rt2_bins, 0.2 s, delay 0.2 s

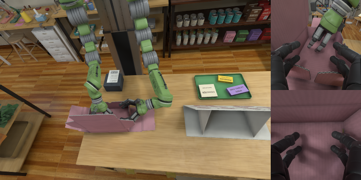R 660 -44 27, 49 2 -87, 4 -100 0, 70, tips 18 -43 146, 18 43 146, -18 43 146, -18 -43 146. L 629 95 93, 19 -95 -24, -98 -20 -1, 72, tips 18 45 147, 18 -42 147, -18 -46 146, -18 43 147. Base. Camera 956 289 829, -54 -15 -83, -5 99 -14

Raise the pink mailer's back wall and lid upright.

0 127 128 131 128 128 128 120 128 131 128 128 126 128 128 127 127 128 133 128 129 127 127 129 127 128 144 128 126 128 128 130 128 128 131 128 128 126 128 128 128 128
